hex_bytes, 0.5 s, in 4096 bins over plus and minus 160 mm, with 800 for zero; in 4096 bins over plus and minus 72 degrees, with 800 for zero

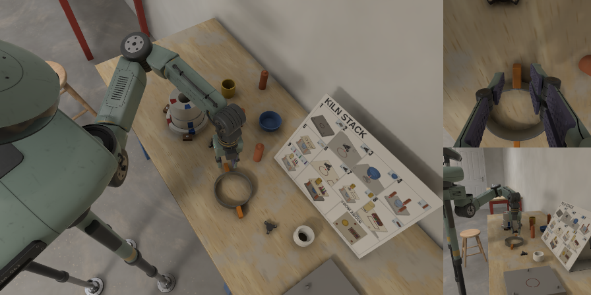R 30 915 484, 0 100 0, 97 0 25, 36. Base. Camera 1788, 1 86 51, 100 -1 0

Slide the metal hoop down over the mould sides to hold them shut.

7EF7FB95A7FB7F37FECED800800800
